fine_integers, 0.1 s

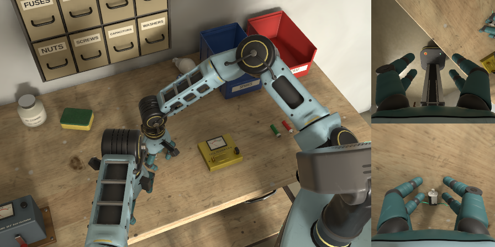R 519 -238 19, 0 0 -100, 36 93 0, 37, tips 19 -27 131, 19 26 131, -19 26 131, -19 -26 131. L 455 0 213, 0 0 -100, 0 -100 0, 69, tips 19 43 131, 19 -42 131, -19 -42 131, -19 42 131. Camera 179 355 1060, 24 -57 -79, -92 -39 1
51855,-23795,1920,-5718,-30872,71,3700,1858,-2693,13102,1857,2627,13105,-1857,2627,13105,-1857,-2622,13105,45486,2,21255,-31401,-19,31,6922,1857,4301,13116,1857,-4241,13109,-1857,-4241,13109,-1857,4241,13108

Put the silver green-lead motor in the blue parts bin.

51901,-23808,1750,-5725,-30896,51,2949,1857,-2393,13002,1857,2127,13005,-1857,2127,13005,-1857,-2122,13005,45489,23,21261,-31414,-17,22,6962,1857,4303,13043,1857,-4293,13067,-1857,-4293,13067,-1857,4293,13067
